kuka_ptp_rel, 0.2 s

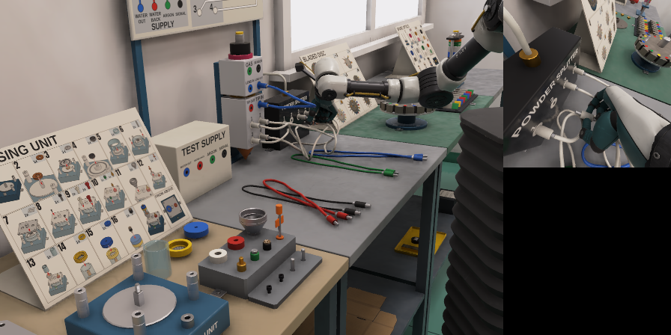R joints 12 46 85 14 -95 130, 415 -620 72, 41 -7 -91, -59 -78 -21, 1, tips 17 35 105, 19 58 107, 6 45 63, -10 43 56, -22 41 51. Torso joints 335. Base. Camera 724 1053 548, -6 -94 -34, -100 8 -4

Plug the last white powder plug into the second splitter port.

PTP_REL {A1 5.93, A2 -2.60, A3 -6.56, A4 -3.35, A5 0.59, A6 -3.19}
GRIP(0.0)
